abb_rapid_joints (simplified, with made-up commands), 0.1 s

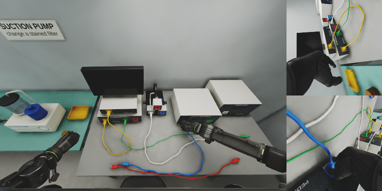R joints 24 60 -69 96 21 -16 -48, 465 -288 897, 75 -27 -60, 0 91 -41, 6, tips 18 28 104, 13 55 106, 6 38 53, -8 36 47, -18 35 42. L joints -66 61 15 132 -35 -26 26, 327 367 1022, 58 50 -64, -65 76 0, 18, tips 13 -18 105, 13 -61 105, 5 -36 62, -8 -34 56, -18 -33 50. Torso joints 923. Base. Head 0 50. Camera 129 0 1590, 65 0 -76, 0 -100 0
T_ROB_R: MoveAbsJ [23.9,60.3,-69.3,96.2,20.9,-16.5,-47.7], v10, fine, tool0;
T_ROB_R: g_MoveTo 5.7;
T_ROB_R: Set_thumb [17.5,28.3,103.8];
T_ROB_R: Set_index [12.9,55.5,105.7];
T_ROB_R: Set_middle [5.6,37.8,52.8];
T_ROB_R: Set_ring [-8.5,36.0,46.7];
T_ROB_R: Set_little [-18.3,35.3,42.4];
T_ROB_L: MoveAbsJ [-66.1,60.6,14.5,132.1,-34.8,-25.9,26.0], v10, fine, tool0;
T_ROB_L: g_MoveTo 17.8;
T_ROB_L: Set_thumb [12.7,-18.2,104.6];
T_ROB_L: Set_index [13.1,-60.9,105.1];
T_ROB_L: Set_middle [5.1,-36.3,62.3];
T_ROB_L: Set_ring [-8.3,-34.0,55.5];
T_ROB_L: Set_little [-17.6,-33.3,50.1];
Set_torso [923.4];
Set_base [0.0,0.0,0.0];
Set_head [0.0,49.8];

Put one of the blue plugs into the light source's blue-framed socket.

T_ROB_R: MoveAbsJ [19.8,62.6,-65.7,101.9,17.4,-19.2,-44.9], v300, fine, tool0;
T_ROB_R: g_MoveTo 8.7;
T_ROB_R: Set_thumb [17.6,25.3,103.8];
T_ROB_R: Set_index [12.9,56.2,105.7];
T_ROB_R: Set_middle [5.5,37.5,53.1];
T_ROB_R: Set_ring [-8.9,35.4,47.2];
T_ROB_R: Set_little [-18.0,35.3,42.3];
T_ROB_L: MoveAbsJ [-66.2,60.5,14.6,132.2,-34.9,-25.9,26.0], v10, fine, tool0;
T_ROB_L: g_MoveTo 17.7;
T_ROB_L: Set_thumb [12.6,-18.2,104.5];
T_ROB_L: Set_index [13.1,-60.5,105.0];
T_ROB_L: Set_middle [4.8,-36.6,62.1];
T_ROB_L: Set_ring [-8.4,-34.1,55.0];
T_ROB_L: Set_little [-17.3,-33.3,50.1];
Set_base [0.2,0.0,0.0];
